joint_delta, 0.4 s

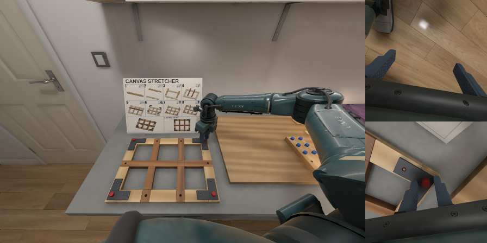R joints 85 51 -102 91 -93 75 16, 490 -286 869, -1 -1 -100, 42 -91 0, 30. L joints -15 31 -54 40 -145 8 -154, 21 369 402, 1 -1 -100, -1 100 -1, 110. Torso joints 404. Base. Head -20 39. Camera 110 -29 1342, 73 -27 -63, -34 -94 0

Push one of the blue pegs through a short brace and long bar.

R545589520566518554471500 B500500500 E501500
